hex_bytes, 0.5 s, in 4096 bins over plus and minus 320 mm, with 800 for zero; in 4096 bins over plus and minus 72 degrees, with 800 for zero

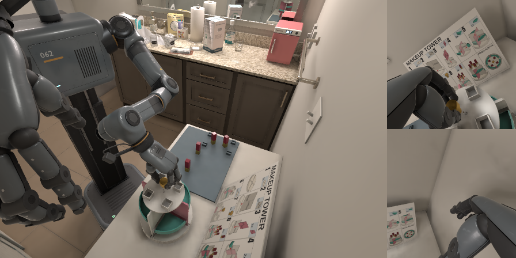R -141 191 153, 15 97 18, 24 14 -96, 96, tips 17 -13 122, 29 106 123, 6 107 125, -18 107 121. L -76 534 342, -1 100 -1, -95 -1 30, 17, tips 15 -28 123, 25 -61 125, 6 -63 124, -14 -42 56. Camera 769, 2 68 74, 100 -3 0

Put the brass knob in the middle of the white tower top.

7FE80180080080080100080080080080080080080080080080080080081280682B8328847FFF7E800800800800800800800800800800800800
